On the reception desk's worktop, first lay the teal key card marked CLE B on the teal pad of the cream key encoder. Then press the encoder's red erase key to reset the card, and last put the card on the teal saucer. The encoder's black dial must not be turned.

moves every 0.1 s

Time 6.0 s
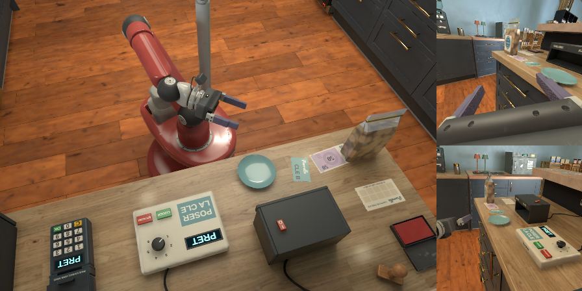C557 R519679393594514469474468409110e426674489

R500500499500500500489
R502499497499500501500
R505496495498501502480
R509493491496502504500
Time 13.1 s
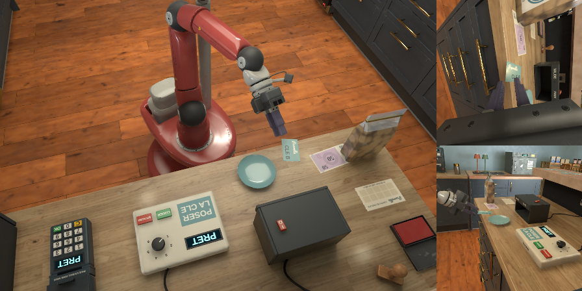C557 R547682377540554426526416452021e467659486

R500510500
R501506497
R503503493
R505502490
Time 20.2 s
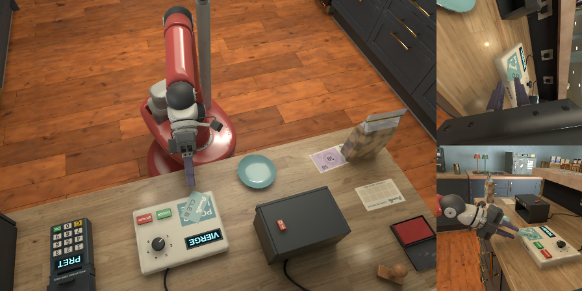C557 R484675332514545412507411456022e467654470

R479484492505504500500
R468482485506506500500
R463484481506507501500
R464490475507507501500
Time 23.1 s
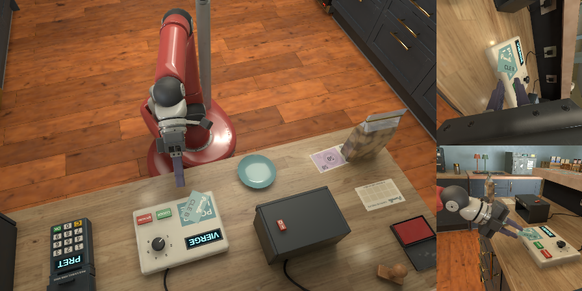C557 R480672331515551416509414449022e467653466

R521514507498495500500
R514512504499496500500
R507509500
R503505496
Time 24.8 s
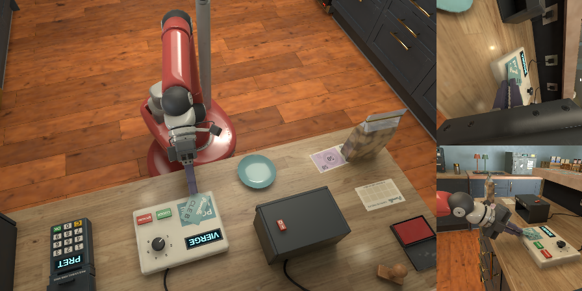C557 R486675328520550415511413451006e467653464

R500495497500500500497
hold
R500498499
R500495499
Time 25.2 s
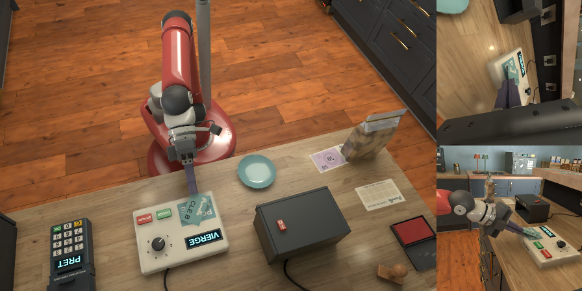C557 R486674327520549415511413452002e467653463

R500488498
R500485497
R500484497
R500484497
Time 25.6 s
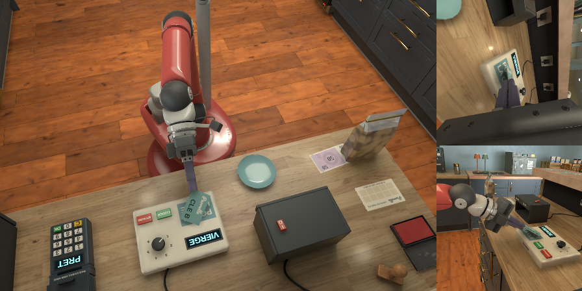C557 R486668326520550415511413452000e468652461

R500485497
R500490498
hold
hold
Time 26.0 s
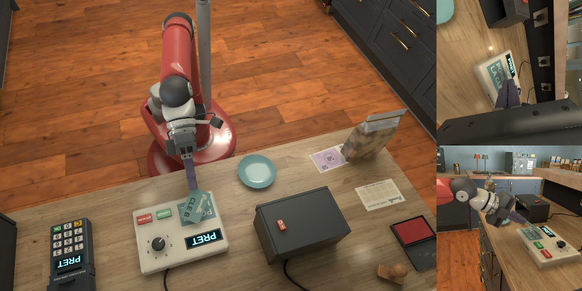C557 R487664325520550416511413451000e469652460

hold
R518498515502497501500
R536496529504495501500e495502515
R545494535503494501500
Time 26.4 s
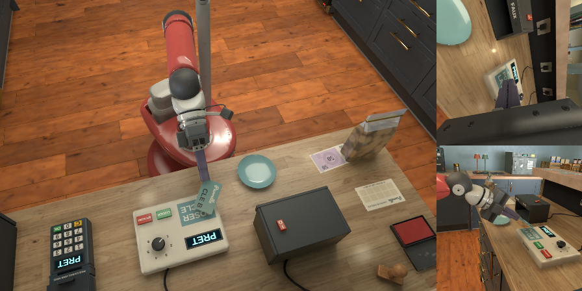C557 R496663333523553418514415449000e468653463

R542498533503494501500
R540502531501494501500
R539505530500495500500
R537509528498495499500
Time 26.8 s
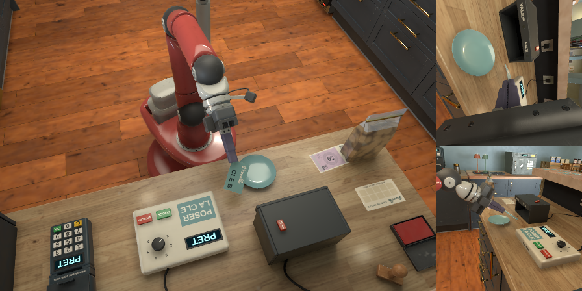C557 R513664345528554420518416450000e467654470

R534512526498496498500
R527513521498496499500
R521512516498497499500
R513510510
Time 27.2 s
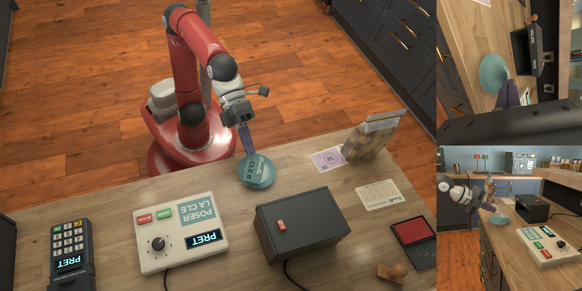C557 R523669353533551420520414453000e466656477

R507508505
R503507502
R501506501500499500526
R500506501500500500500
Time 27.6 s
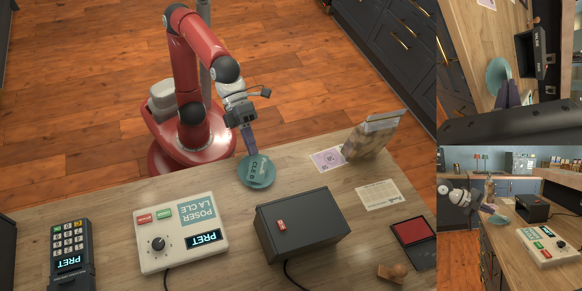C557 R525672355533550420520414454010e466656478

R499506501502501500500
R499507501505501502500
R499507500509501504500
R499507500513500505500
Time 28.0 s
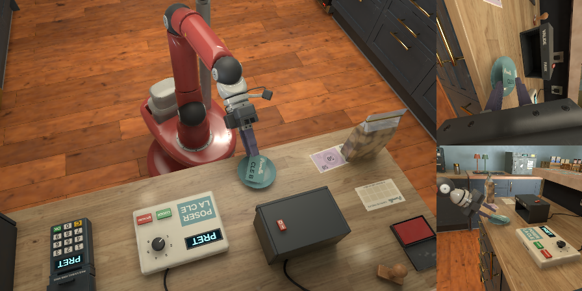C557 R525675355530558424522419446026e467655477

R499507500516500506500
R499506500518500507500
R499505500518500507500
R499504501516500506500
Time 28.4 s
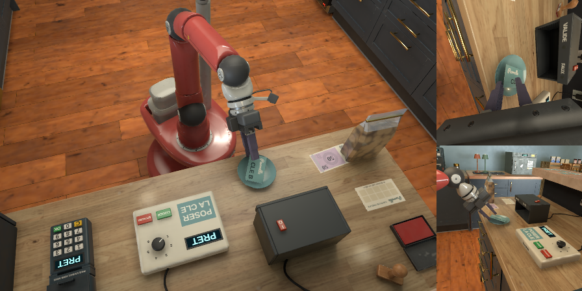C557 R525677355525575439528434430026e470653466

R498503502514500505500
R497503505510500504500
R496503507505500502500
R497502506
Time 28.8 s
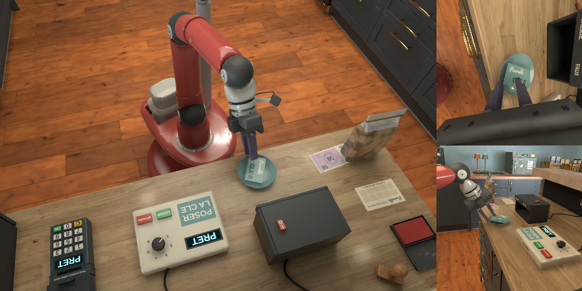C557 R524679358520585451532447422026e472652460

hold
hold
hold
R496500506
R494501512498500500500
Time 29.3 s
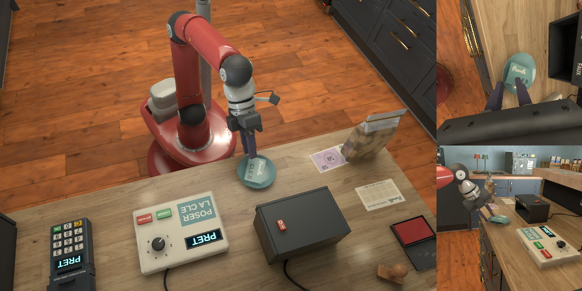C557 R523679359520584450532446422026e472652462

R493499516496500499500
R493496517495500498500
R492491517494500497500
R491486518493500497540
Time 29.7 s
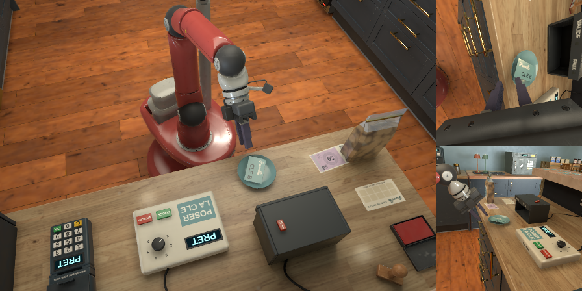C557 R520677366523580444530439426026e468654472

R491481518491500496540
R492477519490500496540
R491473520488500495540
R491472519488500495540
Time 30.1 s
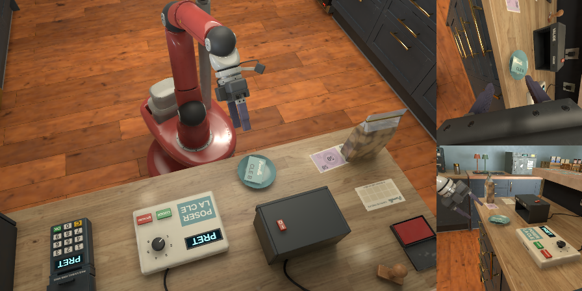C557 R517667374527568432526427437073e464658484

R494481512492500496540
R498493504497500499530
hold
R500500499500500500500
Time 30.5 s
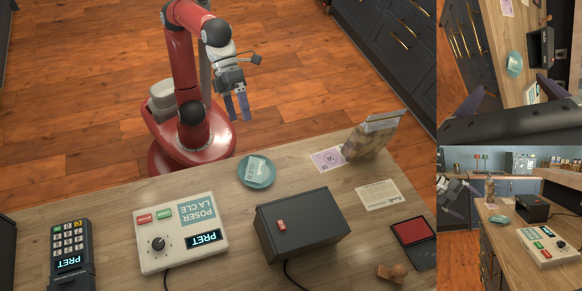C557 R516664377529564429524423440110e462660489

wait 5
R499501498
hold
hold
hold
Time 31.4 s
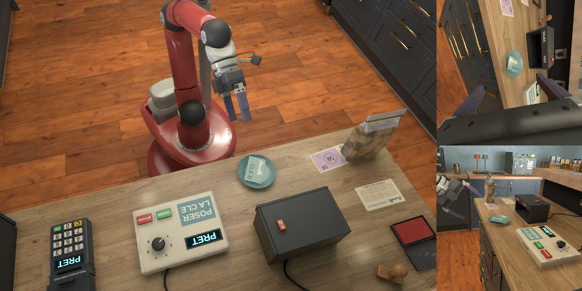C557 R516664376529564429524423440110e462660489

hold
hold
hold
hold
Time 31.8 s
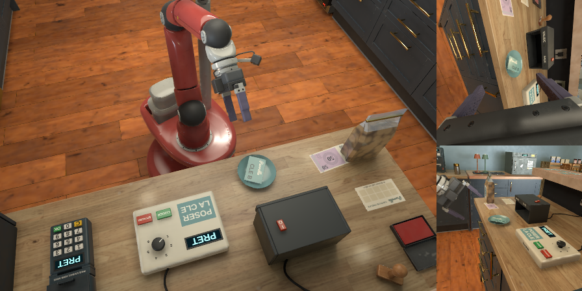C557 R516664376529564429524423440110e462660489

R500500499
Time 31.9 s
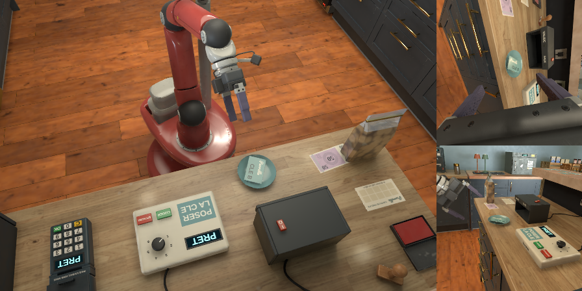C557 R516664376529564429524423440110e462660489

done
